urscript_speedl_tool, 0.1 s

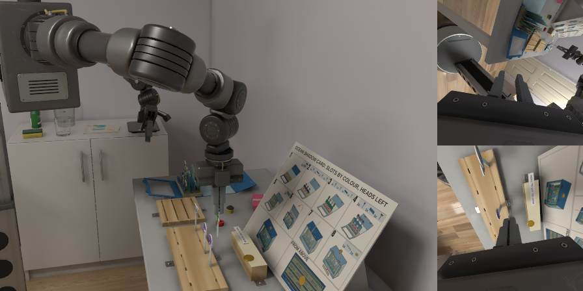R 5 458 935, 0 100 0, 97 0 25, 2. L -269 463 1575, 10 56 -82, 32 -80 -51, 24. Base. Camera 602, 0 30 95, 100 -1 0

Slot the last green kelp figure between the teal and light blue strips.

speedl(in_tool([0.232, 0.023, -0.002, 0.00, 0.00, 0.00]), a=5) # right
rq_move(255) # right
speedl(in_tool([0.000, 0.000, 0.000, 0.00, 0.00, 0.00]), a=5) # left
rq_move(199) # left
set_base([0.000, 0.000, 0.00])
